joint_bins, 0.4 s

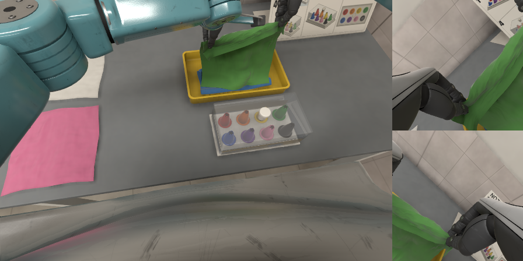R joints 71 60 -61 108 51 -71 47, 558 -304 210, 8 0 -100, 100 -1 8, 0, tips 16 34 124, 22 46 124, 5 44 124. L joints 87 -9 -92 67 41 -78 81, 561 -115 160, 8 0 -100, -100 1 -8, 0, tips 16 -38 125, 21 -50 126, 5 -48 125. Torso joints 333. Base. Head -9 66. Camera 118 -9 546, 40 -6 -91, -15 -99 0

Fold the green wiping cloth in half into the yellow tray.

121 122 125 117 118 140 128 0 128 128 128 128 128 128 128 128 128 122 125 124 118 122 136 127 0 128 128 128 128 128 128 128 128 128 128 128 128 128 128 128
